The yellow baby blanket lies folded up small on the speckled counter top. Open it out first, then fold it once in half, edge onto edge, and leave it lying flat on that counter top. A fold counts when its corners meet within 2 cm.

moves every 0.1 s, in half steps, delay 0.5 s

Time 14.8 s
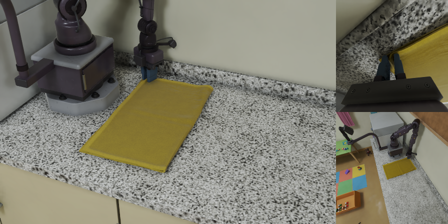C534 R480687574500600500573500432014e479563576

R500492502
R500488502
R500482500
R500476498
R500484500
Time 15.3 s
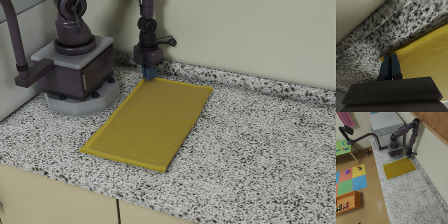C534 R480686574500600500573500431005e478562575

hold
R500500500
hold
R502496498
R515472494500494500500
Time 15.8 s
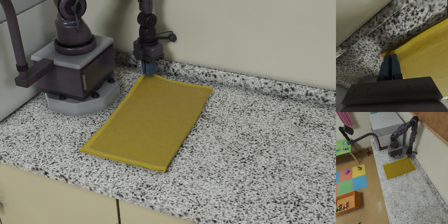C534 R480681574500600500573500431005e475558573

R529446489500488500500
R540426484500486500500
R546416481500484500500
R553416478500482500500
R561422475500480500500e455474457
R570432470500480502500
R576442468500480502500
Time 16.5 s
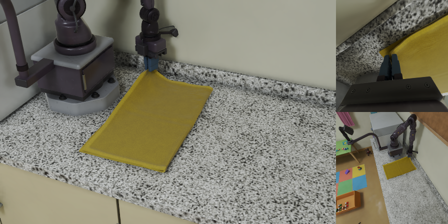C534 R484673573500600500577500436005e468549562

R583454465500482500500
R587464464500482498500
R591470460500482498500
R593476460500482500500
R593484460500482500500
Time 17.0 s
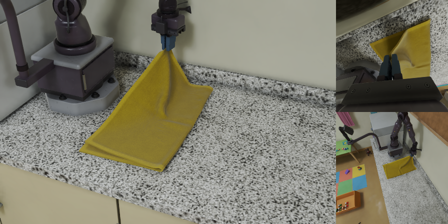C534 R501652565500600500587500450005e459543550

R593494460498482498500
R595506461498482498500
R595514461498482498500
R593524460498482498500
R591532462498482498500
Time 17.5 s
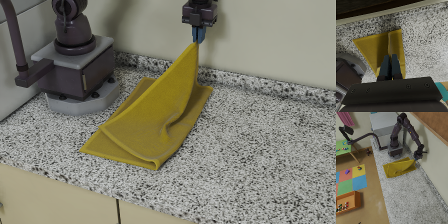C534 R523643556500600500593500464005e466547544

R589540464498480496500
R584546465498480496500
R580558467495482489500
R574570472490482483500
R565580475487484476500
